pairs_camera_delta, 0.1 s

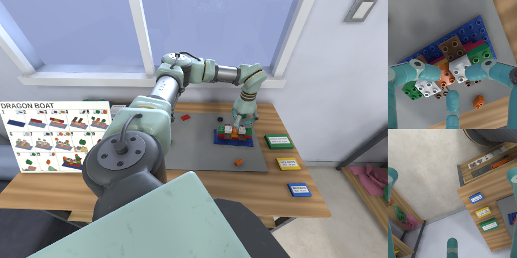R 423 164 158, 0 69 72, -51 -62 60, 142, tips 0 -82 147, 71 41 147, -71 41 147. L 217 -22 733, 1 70 71, 100 6 -6, 34, tips 0 26 132, 21 -12 132, -22 -12 132. Base. Head 59 46. Camera 612, 0 -69 -72

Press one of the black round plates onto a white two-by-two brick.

R: position x=+0 y=+0 z=+0 rotation rx=+0.0 ry=+0.1 rz=-0.1 index index_x=+0 index_y=+0 index_z=+0 | L: position x=-23 y=-31 z=+27 rotation rx=+0.4 ry=+3.1 rz=+3.3 grip=+1 thumb thumb_x=+0 thumb_y=+0 thumb_z=+0 index index_x=+0 index_y=+0 index_z=+0 middle middle_x=+0 middle_y=+0 middle_z=+0 | base forward=+0 left=+0 turn_left=+0.0
